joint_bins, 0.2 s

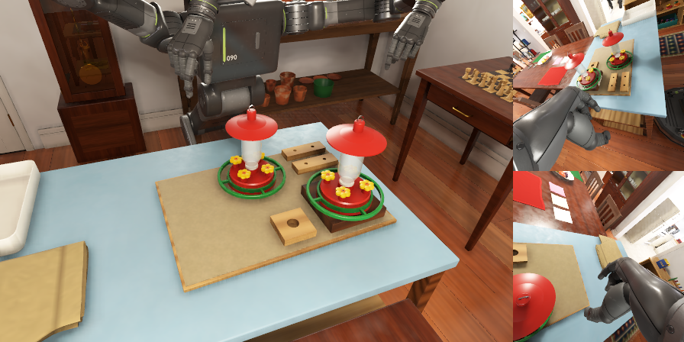R joints 146 47 -112 119 -89 104 -71, 423 -253 1090, 0 -1 -100, 66 -75 1, 41, tips 15 8 125, 15 86 126, 7 43 74, -10 40 66, -21 40 59. L joints 109 75 -80 97 124 -85 -27, 417 325 1053, -15 -9 -98, -51 86 0, 26, tips 15 -18 124, 15 -76 126, 6 -44 74, -10 -40 66, -21 -39 59. Torso joints 225. Base. Camera 1129 -451 1405, -71 35 -61, 43 90 1

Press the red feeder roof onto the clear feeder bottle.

done
